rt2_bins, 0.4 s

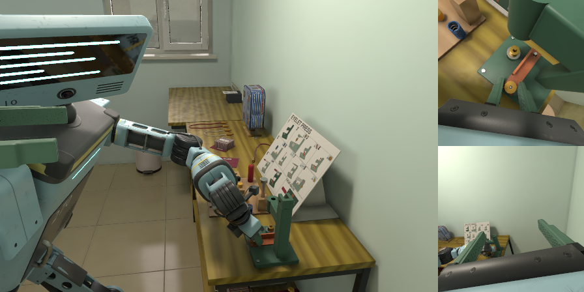R 332 -392 1318, 93 37 -7, 37 -93 2, 110. L 615 39 817, 41 29 -86, 58 -81 0, 30. Base. Camera 512 -693 1431, -1 92 -40, 100 1 1

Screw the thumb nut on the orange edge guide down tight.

0 128 128 128 128 128 128 0 129 128 128 128 127 129 185 128 128 128
